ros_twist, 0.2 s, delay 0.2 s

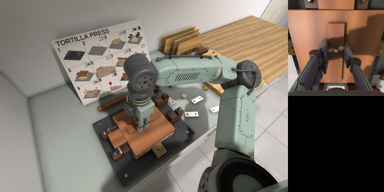R 508 153 973, -1 0 -100, 95 32 -1, 30. Base. Camera 261 218 1444, 60 -19 -78, -26 -96 3

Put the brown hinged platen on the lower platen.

twist: {linear: {x: 0.000, y: 0.000, z: -0.026}, angular: {x: 0.00, y: 0.00, z: 0.00}}
gripper: {position: 0.000}
cmd_vel: {linear: {x: 0.000, y: 0.000}, angular: {z: 0.00}}
